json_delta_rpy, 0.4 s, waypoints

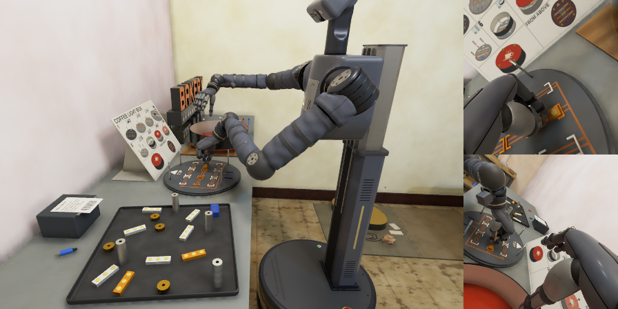R 522 -345 210, 15 41 -90, 30 85 44, 96, tips 15 -12 123, 21 106 124, 4 106 125, -13 107 122, -28 104 102. L 509 -113 38, 3 -1 -100, -99 13 -3, 0, tips 13 -41 124, 17 -51 126, 7 -44 70, -10 -40 62, -21 -39 56. Base. Camera 399 966 504, 0 -93 -37, -100 0 0

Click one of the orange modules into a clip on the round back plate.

{"right": {"position": {"x": 2.4, "y": -0.6, "z": -1.7}, "rotation": {"roll": 0.0, "pitch": 0.1, "yaw": 0.0}, "thumb": {"thumb_x": -0.1, "thumb_y": 0.1, "thumb_z": 0.0}, "index": {"index_x": 0.0, "index_y": -0.1, "index_z": 0.0}, "middle": {"middle_x": 0.0, "middle_y": -0.1, "middle_z": 0.0}, "ring": {"ring_x": 0.0, "ring_y": -0.1, "ring_z": 0.0}, "little": {"little_x": 0.0, "little_y": -0.1, "little_z": 0.0}}, "left": {"position": {"x": 0.1, "y": 1.4, "z": -17.1}, "rotation": {"roll": 0.5, "pitch": 0.5, "yaw": 0.1}, "thumb": {"thumb_x": 3.9, "thumb_y": -12.1, "thumb_z": -4.3}, "index": {"index_x": 2.0, "index_y": 12.0, "index_z": -5.0}, "middle": {"middle_x": 0.0, "middle_y": -0.1, "middle_z": -4.1}, "ring": {"ring_x": 0.0, "ring_y": 0.0, "ring_z": -3.0}, "little": {"little_x": -0.4, "little_y": -1.5, "little_z": -2.7}}}
